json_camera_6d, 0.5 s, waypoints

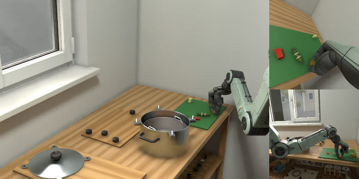R 427 113 2034, -2 93 37, -32 -36 88, 11, tips 19 33 149, 21 73 150, 8 53 82, -13 49 74. Base. Camera 1662, 2 -93 -37
{"arm": {"position": [0.427, 0.113, 2.034], "rotation": [-0.948, 0.096, -0.302, -0.316, -0.359, 0.878], "gripper": 0.011, "thumb": [0.019, 0.033, 0.149], "index": [0.021, 0.073, 0.150], "middle": [0.008, 0.053, 0.082], "ring": [-0.013, 0.049, 0.074]}, "base": [0.000, 0.000, 0.000]}

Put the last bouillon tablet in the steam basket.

{"arm": {"position": [0.390, 0.061, 1.966], "rotation": [-0.951, 0.094, -0.294, -0.308, -0.360, 0.881], "gripper": 0.000, "thumb": [0.020, 0.044, 0.146], "index": [0.023, 0.061, 0.147], "middle": [0.008, 0.054, 0.076], "ring": [-0.013, 0.050, 0.068]}, "base": [0.000, 0.000, 0.000]}
